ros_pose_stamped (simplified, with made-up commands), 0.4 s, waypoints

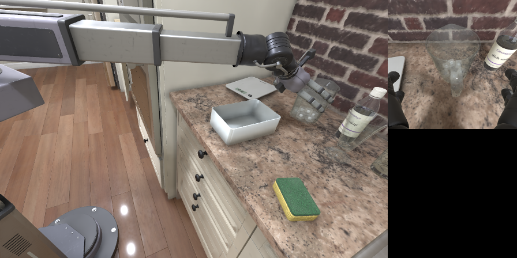R 614 -823 1033, 65 -45 -61, -57 -82 0, 126, tips 19 -93 134, 18 93 134, -18 93 134, -18 -93 134. Camera -81 -749 1313, 71 33 -63, 47 -88 7
pose: {position: {x: 0.6142, y: -0.8231, z: 1.0329}, orientation: {x: 0.857, y: -0.271, z: 0.419, w: 0.132}}
gripper: {position: 0.1261}
thumb: {thumb_x: 0.0188, thumb_y: -0.0926, thumb_z: 0.1336}
index: {index_x: 0.0184, index_y: 0.0927, index_z: 0.1342}
middle: {middle_x: -0.0184, middle_y: 0.0931, middle_z: 0.1340}
ring: {ring_x: -0.0184, ring_y: -0.0933, ring_z: 0.1339}

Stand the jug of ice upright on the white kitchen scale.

pose: {position: {x: 0.6542, y: -0.8553, z: 1.0323}, orientation: {x: 0.856, y: -0.271, z: 0.419, w: 0.132}}
thumb: {thumb_x: 0.0189, thumb_y: -0.0778, thumb_z: 0.1442}
index: {index_x: 0.0184, index_y: 0.0754, index_z: 0.1455}
middle: {middle_x: -0.0184, middle_y: 0.0749, middle_z: 0.1453}
ring: {ring_x: -0.0184, ring_y: -0.0750, ring_z: 0.1452}
